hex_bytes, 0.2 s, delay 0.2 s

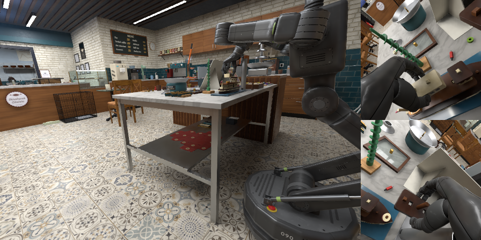R 455 -78 1307, 0 100 0, -79 0 62, 45, tips 15 15 125, 24 75 126, 6 76 125, -10 42 56, -22 42 51. L 350 -4 1155, 0 100 0, 77 0 -64, 35, tips 15 -20 124, 24 -71 125, 6 -70 125, -10 -42 56, -22 -42 51. Base. Camera 934, -1 27 96, 100 4 0

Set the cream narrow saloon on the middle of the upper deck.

800800800800800800ADE8008008008008008008008008008008008008008008008077FA832800800800C83800800800800800800800800800800800800800800800800800800
